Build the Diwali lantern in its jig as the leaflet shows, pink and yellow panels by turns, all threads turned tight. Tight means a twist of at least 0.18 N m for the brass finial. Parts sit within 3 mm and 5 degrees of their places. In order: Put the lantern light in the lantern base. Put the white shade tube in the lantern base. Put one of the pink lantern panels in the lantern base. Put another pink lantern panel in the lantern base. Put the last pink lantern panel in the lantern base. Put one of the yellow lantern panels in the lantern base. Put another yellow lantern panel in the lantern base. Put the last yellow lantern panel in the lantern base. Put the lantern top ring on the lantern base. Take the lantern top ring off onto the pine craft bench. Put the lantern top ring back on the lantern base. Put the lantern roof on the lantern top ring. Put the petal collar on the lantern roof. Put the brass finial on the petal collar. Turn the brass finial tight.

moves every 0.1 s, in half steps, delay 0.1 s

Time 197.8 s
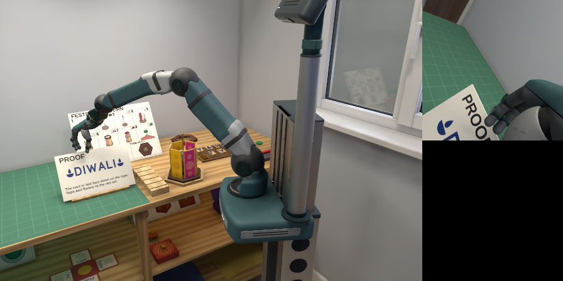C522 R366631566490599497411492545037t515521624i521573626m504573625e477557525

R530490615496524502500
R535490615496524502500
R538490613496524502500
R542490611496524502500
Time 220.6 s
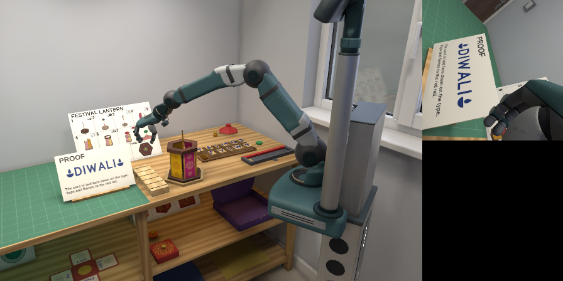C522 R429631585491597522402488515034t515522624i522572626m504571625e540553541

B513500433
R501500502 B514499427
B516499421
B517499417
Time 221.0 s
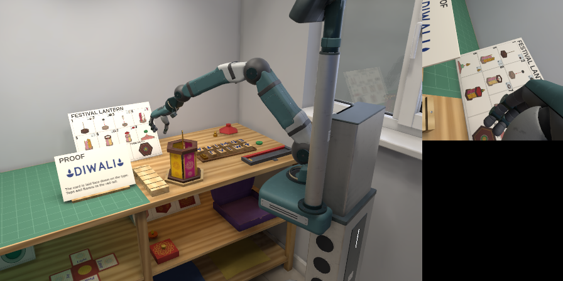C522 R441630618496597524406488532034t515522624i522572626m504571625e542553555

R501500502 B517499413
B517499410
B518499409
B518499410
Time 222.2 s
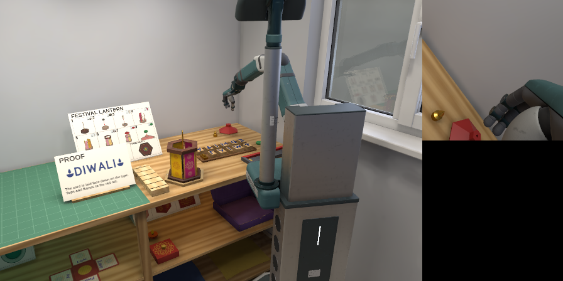C522 R528630709511597521446488583034t515522624i522572626m504571625e569553597

B506500471
B504500481
R500498500
R497498499
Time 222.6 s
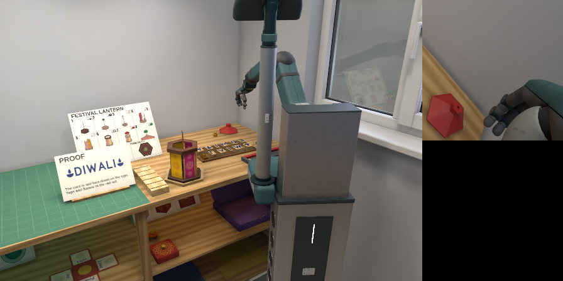C522 R544631717513597520454488588034t515522624i522572626m504571625e575553601

R497500499
hold
hold
hold
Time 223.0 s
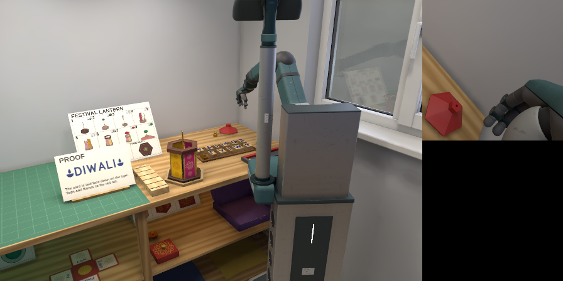C522 R544631717513597520454488588034t515522624i522572626m504571625e575553602

R495512516
R489528537
R482546558
R479556571
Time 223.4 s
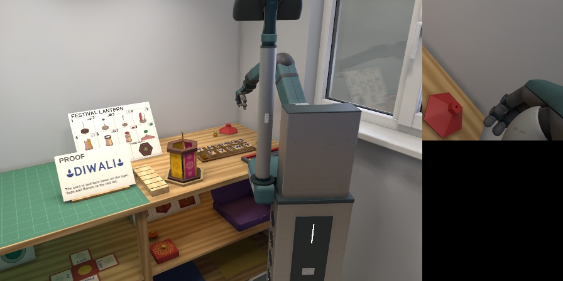C522 R543634722513597520454488588034t515522624i522572626m504571625e573559608

R476560579
R478564582
R477562580
R478558573
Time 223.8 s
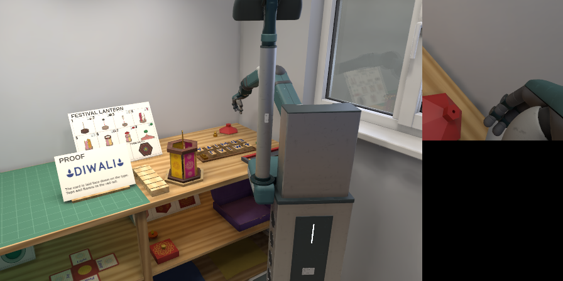C522 R539645735513597519454489588034t515522624i522572626m504571625e570572619

R482546558
R487532542
R494516523
hold
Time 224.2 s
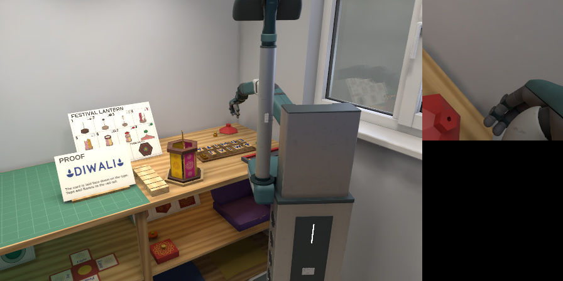C522 R536655748513597519454489588034t515522624i522572626m504571625e568593629

hold
hold
R483494484500498500500t500498500i499502500m500502500
R466490463498496501500
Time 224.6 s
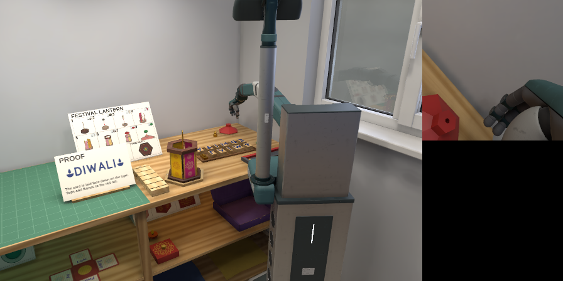C522 R536655749513597520454488588034t515522624i522572626m504571625e568595630

R447484437497494504500
R438482424496494504500
R431480414494494505500
R431478409494494505500
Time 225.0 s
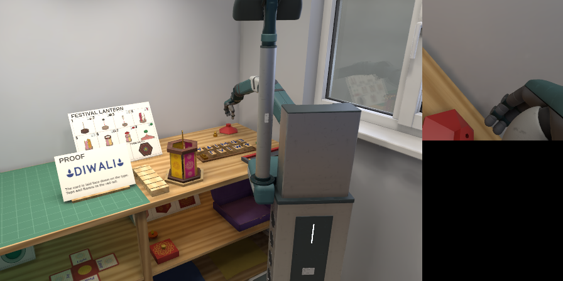C522 R524652736509598519450488586037t515521624i521574626m504573625e563579621

R433478406494494505500
R438478406494494505500
R439478403494492505500
R441478400494492505500
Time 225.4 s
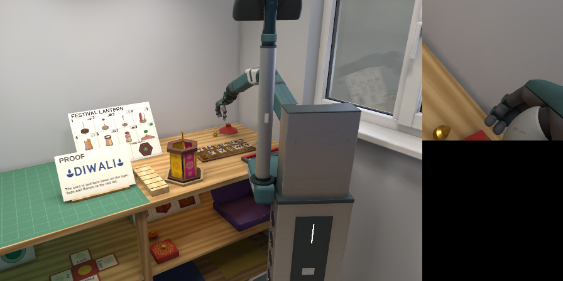C522 R512648720505599516448489584037t515521624i521574626m504573625e561569613

R445476398494492505500
R451476397494494505500
R455476395494494505500
R456476393491492504500
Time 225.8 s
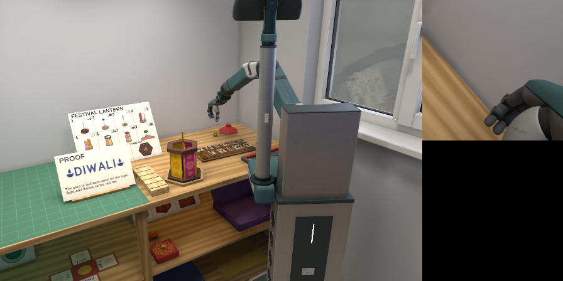C522 R501644699500599513444489582037t515521624i521574626m504573625e560558601

R459476391491492504500
R464476391491492504500
R470476390493492504500
R474474388493492504500
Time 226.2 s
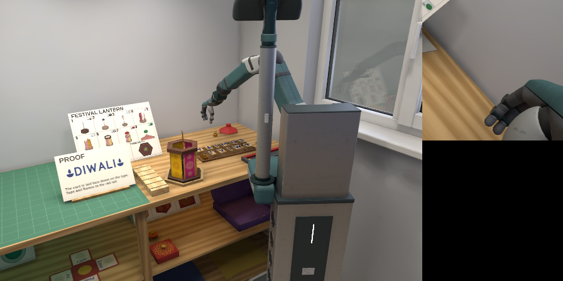C522 R493639678496600509440491579037t515521624i521574626m504573625e561549589

R480474387491492504500
R484474387490494503500
R488474385490492503500
R491474386490492503500
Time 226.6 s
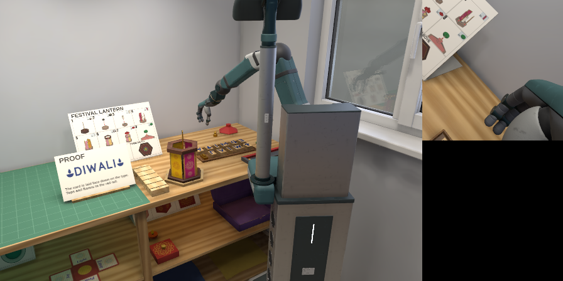C522 R488633652493600503435493576037t515521624i521574626m504573625e567540572

R497474390490492503500
R502476396492494502500
R503480416492494502500
R502484437
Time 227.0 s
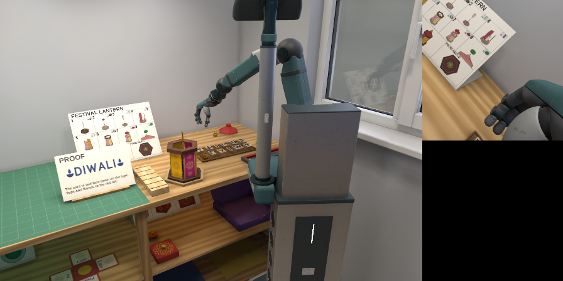C522 R488629633491600498432495573037t515521624i521574626m504573625e574537563

R498492465
hold
R498500496
R499500498500500500500
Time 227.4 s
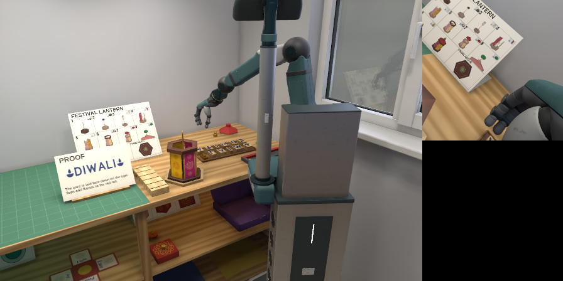C522 R488627624490599495431497572037t515521624i521574626m504573625e577536559

hold
hold
B500500499
B498500494
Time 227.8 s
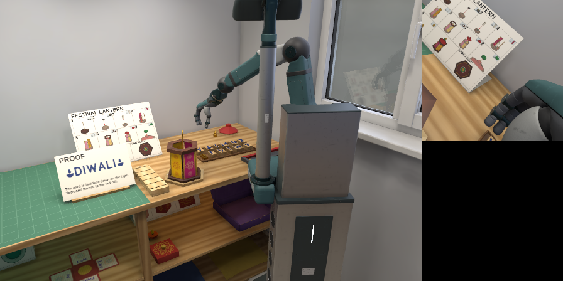C522 R488627624490599495431497572037t515521624i521574626m504573625e577536559

B495500484
B491500472
B488500460
B485501450
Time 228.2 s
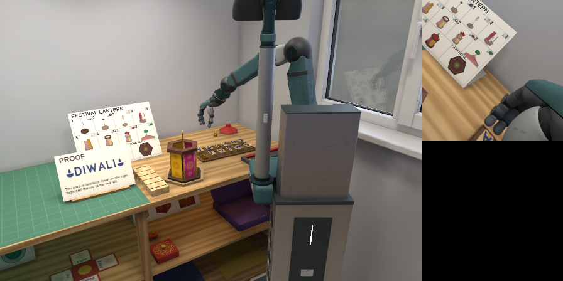C522 R493627627490599496435497576037t515521624i521574626m504573625e578536558

R501498502 B482501441
B479501434
B477501427
R502500499 B475502421
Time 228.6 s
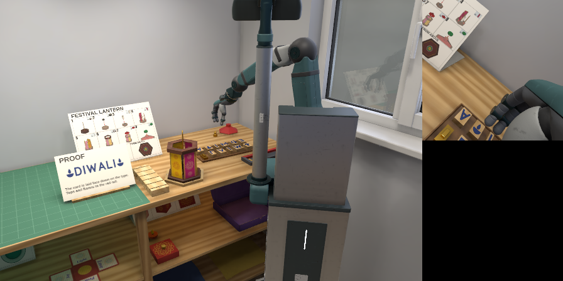C522 R510627635490599498449497586037t515521624i521574626m504573625e582536552

B474502417
B474502416
B475502419
B475502420
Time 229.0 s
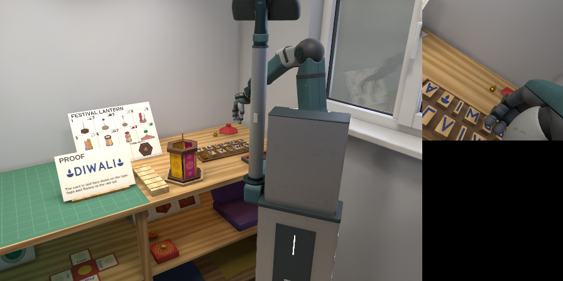C522 R538627640489599501474497596037t515521624i521574626m504573625e585536540

B476502424
B478502428
B481501436
B483501445
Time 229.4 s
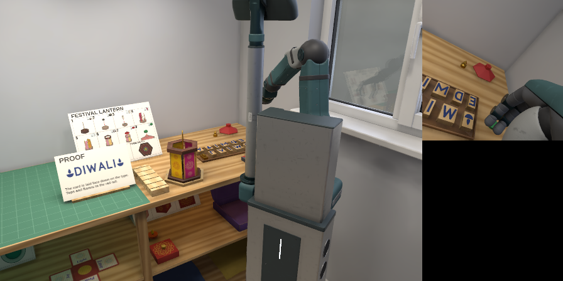C522 R560627639490599503494497600037t515521624i521574626m504573625e586536532

R500500500 B486501455
B489501465
B493501476
hold
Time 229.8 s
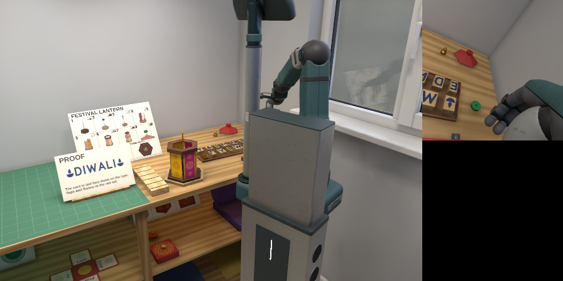C522 R570627637490599504504497600037t515521624i521574626m504573625e585536528

R498500501 B497501502
B492500517
B484500533
R496498496 B477500549
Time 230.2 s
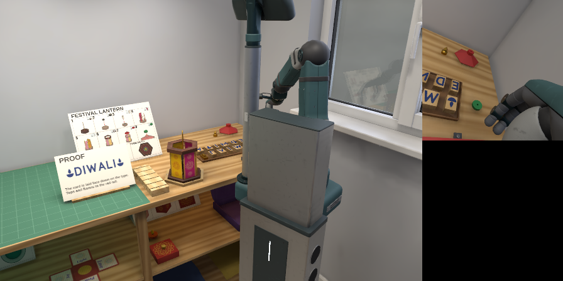C522 R566627635490599503502497600037t515521624i521574626m504573625e584536526

B471499561
R497500499 B466498573
B463498580
B462497582
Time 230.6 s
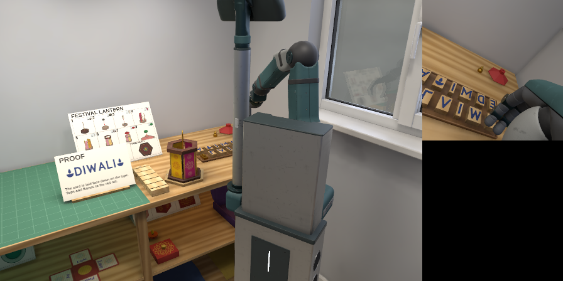C522 R535627622489599502485497599037t515521624i521574626m504573625e573536519

R502498499500500500500 B462497583
B463497578
B466497570
B471498561
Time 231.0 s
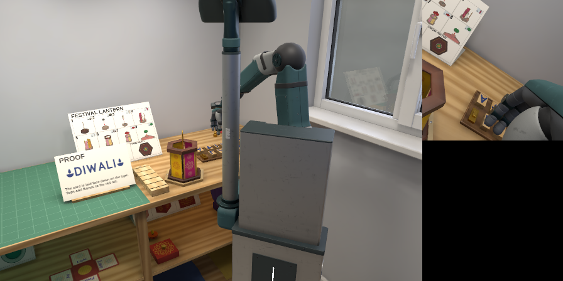C522 R501627599489599499464497593037t515521624i521574626m504573625e560536506

B477498548
B484499533
R501502502 B492499517
hold
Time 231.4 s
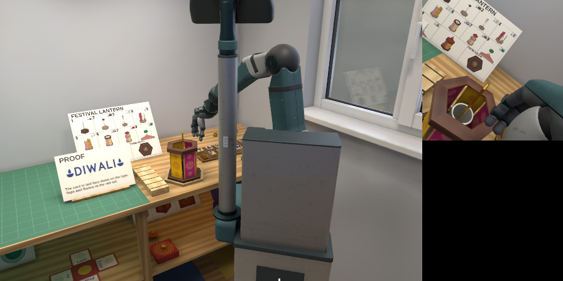C522 R483627582489599498452497588037t515521624i521574626m504573625e552536496

R504502503
hold
hold
hold
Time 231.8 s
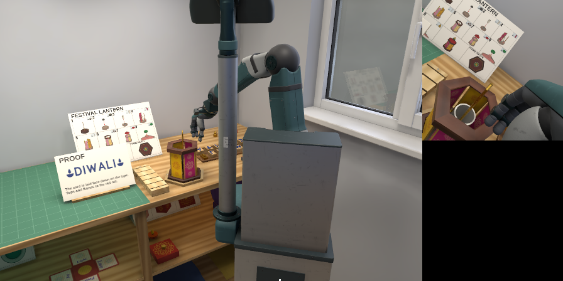C522 R484627582489599498453497588037t515521624i521574626m504573625e552536496

R480512505500496500500
R462524508501490497500
R449534510503488496500
R451538509501488497500
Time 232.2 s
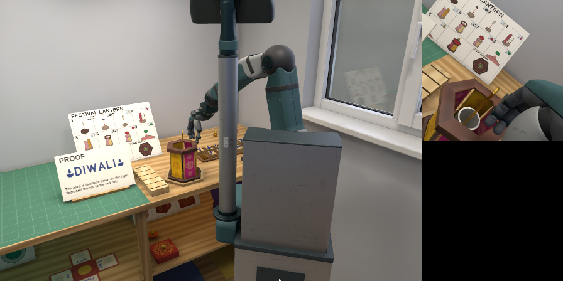C522 R479630584491600498449497586037t515521624i521574626m504573625e550537499

R466538503
R485538501500496500500
R496538497
R499536498
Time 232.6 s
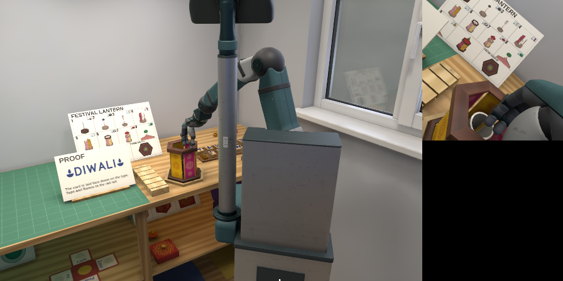C522 R473638585492600498445498583037t515521624i521574626m504573625e544539505

R499524498
hold
hold
hold
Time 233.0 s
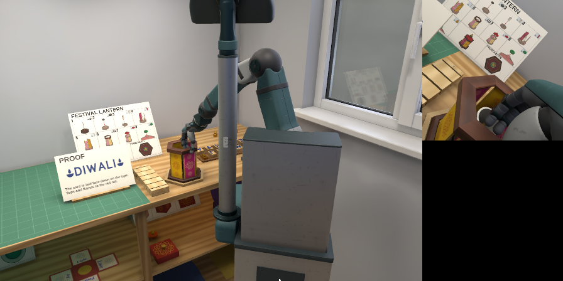C522 R473642584492600498445497583037t515521624i521574626m504573625e542540507

Rt500505500i500493500m500495500
hold
Rt500505500i500493499m500495500
Rt500504500i500493499m500495500
Rt500503500m500495500
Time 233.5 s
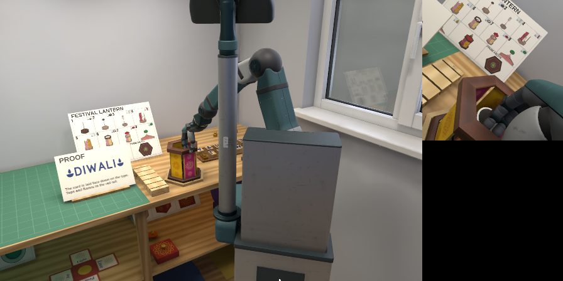C522 R473642584492600498445497583027t515525624i521567626m504568625e542540507

Rt500503500m500495500
Rt500499500i500501500m500495500
Rm500495500
Rt500504499i500498499m500499499
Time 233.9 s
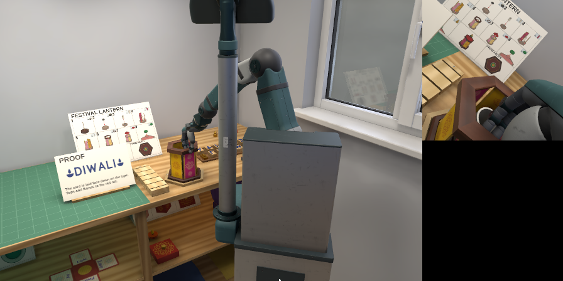C522 R473642584492600498445497583022t515526624i521564625m504563626e542540507

Rt501510498i500495499
Rt501513497i500493498m500499498
Ri500494499m500497499
Rt500509498
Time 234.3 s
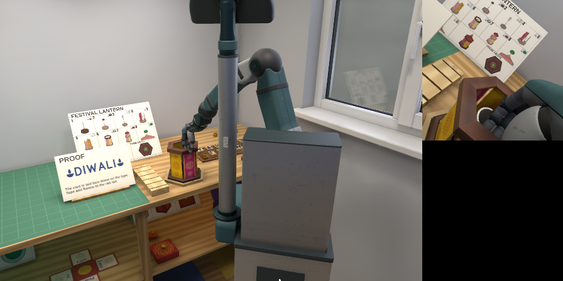C522 R473642584492600498445497583020t516528624i521563625m504563625e542540507

Ri500493498
hold
hold
R501492502
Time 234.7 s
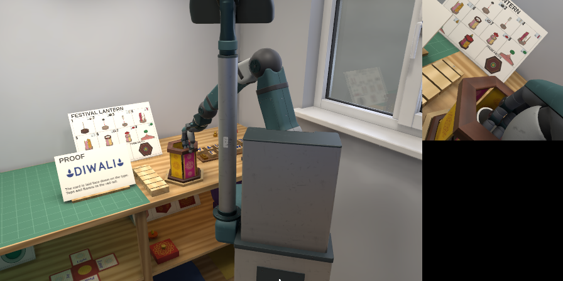C522 R473642584492600498445497583019t515528624i521562625m504563625e542540507

R501486502
R500482500
R502478499
R500466500
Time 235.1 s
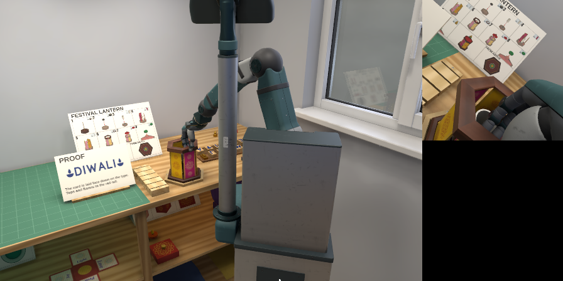C522 R473640585492600498445497583019t515528624i521562625m504563625e543540507

R500454500
R500446500
R500444500
R500444500
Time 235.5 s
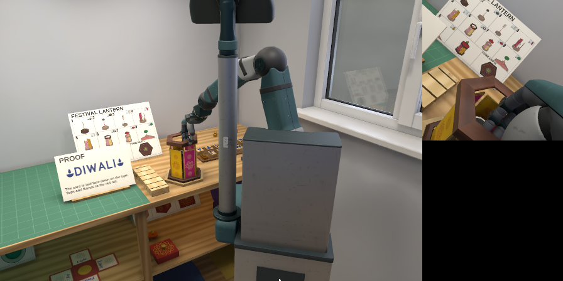C522 R473632585492600498445497583019t515528624i521562625m504563625e546538503

R500444500
R502448499
R500456500
R500474500
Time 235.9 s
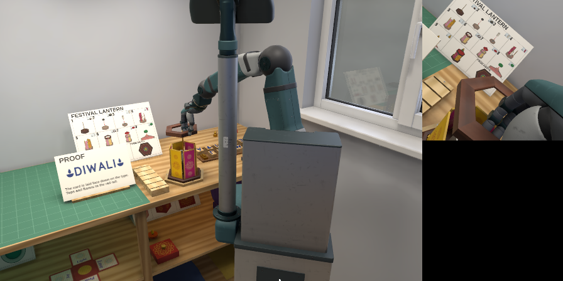C522 R473620584492600498445497583019t515528624i521562625m504563625e548537500

hold
hold
hold
R509480505500502500500
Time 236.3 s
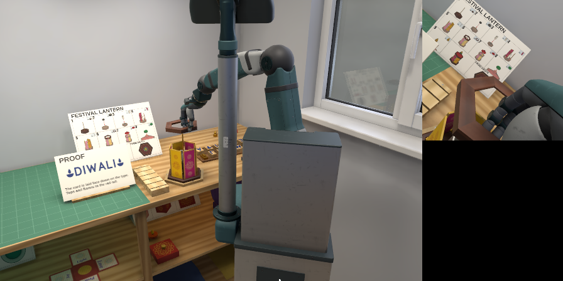C522 R473617584492600498445497583019t515528624i521562625m504563625e549537499

R522466513501506502500
R552476528501512502500
R578502540501520502500
R596518546501524502500
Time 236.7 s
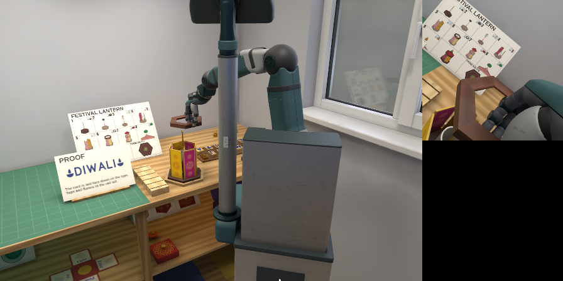C522 R480613588491600499450497587019t515528624i521562625m504563625e551536497

R603524545501526502500
R607526541500526500500
R607530536500526500500t502510498m501496498
R597538530500524500500
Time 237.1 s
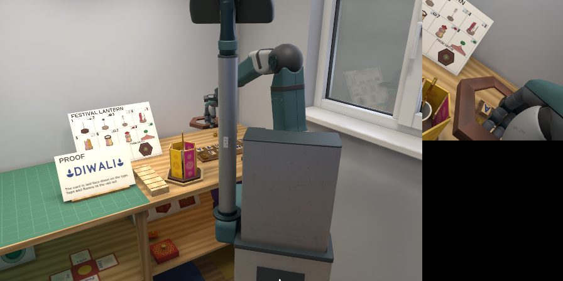C522 R500618596490599500467496594019t515528624i521562625m504563625e555536496

R582548522500520500500
R559558515500514500500
R540560509502508499500
R525562505502504499500
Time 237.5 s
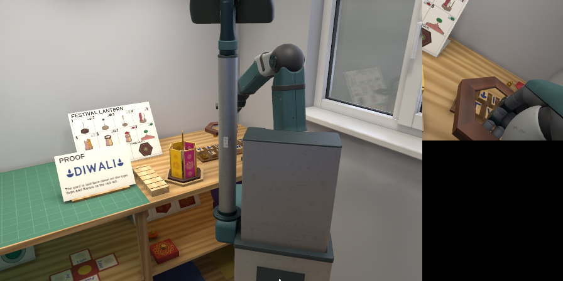C522 R514630600489599502479496598019t516528624i521562625m504562625e556536498

R514564502
R507566501
R504566500
R503564501
